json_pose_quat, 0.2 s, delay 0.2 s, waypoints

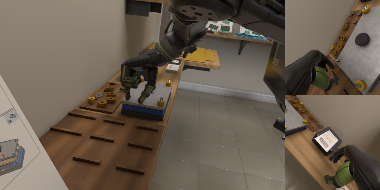R 384 -365 113, 0 0 -100, 97 26 0, 43, tips 15 18 125, 24 75 126, 6 76 125, -10 40 66, -22 39 60. L 459 66 69, 11 27 -96, -95 32 -2, 13, tips 15 -27 124, 15 -67 125, 6 -43 75, -10 -40 66, -21 -39 60. Base. Camera 330 717 327, 15 -92 -35, -98 -20 10
{"right": {"position": [0.384, -0.365, 0.113], "rotation": [0.001, 0.610, 0.792, -0.001], "gripper": 0.043, "thumb": [0.015, 0.018, 0.125], "index": [0.024, 0.075, 0.126], "middle": [0.006, 0.076, 0.125], "ring": [-0.010, 0.040, 0.066], "little": [-0.022, 0.039, 0.060]}, "left": {"position": [0.459, 0.066, 0.069], "rotation": [0.124, -0.577, 0.804, 0.076], "gripper": 0.013, "thumb": [0.015, -0.027, 0.124], "index": [0.015, -0.067, 0.125], "middle": [0.006, -0.043, 0.075], "ring": [-0.010, -0.040, 0.066], "little": [-0.021, -0.039, 0.060]}, "base": [0.000, 0.000, 0.000]}

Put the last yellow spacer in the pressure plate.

{"right": {"position": [0.383, -0.365, 0.112], "rotation": [0.002, 0.613, 0.790, -0.003], "thumb": [0.015, 0.017, 0.125], "index": [0.024, 0.076, 0.125], "little": [-0.021, 0.039, 0.060]}, "left": {"position": [0.541, 0.063, 0.069], "rotation": [0.016, -0.832, 0.554, 0.007], "gripper": 0.012, "ring": [-0.010, -0.040, 0.067], "little": [-0.021, -0.040, 0.059]}, "base": [0.001, 0.000, 0.000]}
